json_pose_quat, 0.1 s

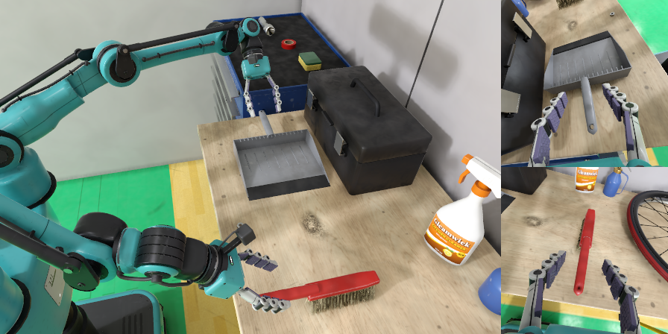R 609 -286 115, 73 0 -69, 0 -100 0, 74. L 750 309 101, 6 -69 -72, -100 0 -9, 71. Camera 483 -621 758, 17 71 -68, 97 -23 0
{"right": {"position": [0.609, -0.286, 0.115], "rotation": [0.001, -0.918, -0.001, -0.396], "gripper": 0.074}, "left": {"position": [0.750, 0.309, 0.101], "rotation": [0.233, 0.645, -0.667, 0.291], "gripper": 0.071}}

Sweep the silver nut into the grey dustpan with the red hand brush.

{"right": {"position": [0.611, -0.287, 0.111]}, "left": {"position": [0.749, 0.307, 0.097]}}
